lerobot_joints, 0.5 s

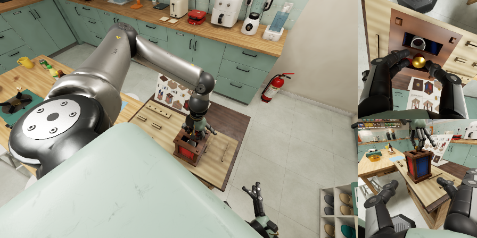R joints 22 66 -95 112 19 29 120, 303 -86 215, 31 94 -14, 95 -31 0, 85, tips 0 -52 145, 23 100 131, 0 50 147, -23 100 131. L joints 87 48 -109 120 -72 -13 94, 412 222 230, 0 0 -100, -41 91 0, 33, tips 0 26 145, 23 -25 147, 0 -24 146, -23 -103 129. Torso joints 921. Base. Head 42 55. Camera 107 47 856, 42 38 -82, 67 -74 0
{"right_j1.pos": 22.4, "right_j2.pos": 66.0, "right_j3.pos": -95.4, "right_j4.pos": 112.3, "right_j5.pos": 19.1, "right_j6.pos": 28.9, "right_j7.pos": 120.2, "right_grip.pos": 67, "right_thumb_x.pos": 0.0, "right_thumb_y.pos": -52.1, "right_thumb_z.pos": 145.0, "right_index_x.pos": 23.0, "right_index_y.pos": 100.3, "right_index_z.pos": 131.2, "right_middle_x.pos": 0.0, "right_middle_y.pos": 50.3, "right_middle_z.pos": 146.8, "right_ring_x.pos": -23.0, "right_ring_y.pos": 100.3, "right_ring_z.pos": 131.2, "left_j1.pos": 86.9, "left_j2.pos": 48.1, "left_j3.pos": -109.4, "left_j4.pos": 119.9, "left_j5.pos": -71.9, "left_j6.pos": -12.6, "left_j7.pos": 94.4, "left_grip.pos": 26, "left_thumb_x.pos": 0.0, "left_thumb_y.pos": 26.1, "left_thumb_z.pos": 144.6, "left_index_x.pos": 23.0, "left_index_y.pos": -24.7, "left_index_z.pos": 146.6, "left_middle_x.pos": 0.0, "left_middle_y.pos": -24.4, "left_middle_z.pos": 146.3, "left_ring_x.pos": -23.0, "left_ring_y.pos": -102.8, "left_ring_z.pos": 128.9, "t1.pos": 920.9, "forward.pos": 0.0, "left.pos": 0.0, "turn_left.pos": 0.0, "pan.pos": 41.9, "tilt.pos": 55.5}

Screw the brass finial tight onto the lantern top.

{"right_j1.pos": 22.5, "right_j2.pos": 66.2, "right_j3.pos": -95.3, "right_j4.pos": 112.6, "right_j5.pos": 19.0, "right_j6.pos": 28.8, "right_j7.pos": 120.2, "right_grip.pos": 68, "right_thumb_x.pos": 0.0, "right_thumb_y.pos": -52.9, "right_thumb_z.pos": 145.2, "right_index_x.pos": 23.0, "right_index_y.pos": 102.6, "right_index_z.pos": 128.9, "right_middle_x.pos": 0.0, "right_middle_y.pos": 50.1, "right_middle_z.pos": 146.8, "right_ring_x.pos": -23.0, "right_ring_y.pos": 102.7, "right_ring_z.pos": 128.9, "left_j1.pos": 84.1, "left_j2.pos": 49.9, "left_j3.pos": -105.7, "left_j4.pos": 120.7, "left_j5.pos": -74.3, "left_j6.pos": -13.4, "left_j7.pos": 156.4, "left_grip.pos": 26, "left_thumb_x.pos": 0.0, "left_thumb_y.pos": 26.4, "left_thumb_z.pos": 144.6, "left_index_x.pos": 23.0, "left_index_y.pos": -25.4, "left_index_z.pos": 146.6, "left_middle_x.pos": 0.0, "left_middle_y.pos": -24.3, "left_middle_z.pos": 146.4, "left_ring_x.pos": -23.0, "left_ring_y.pos": -102.8, "left_ring_z.pos": 129.0, "t1.pos": 919.1, "forward.pos": 0.0, "left.pos": 0.0, "turn_left.pos": 0.0, "pan.pos": 41.8, "tilt.pos": 55.5}
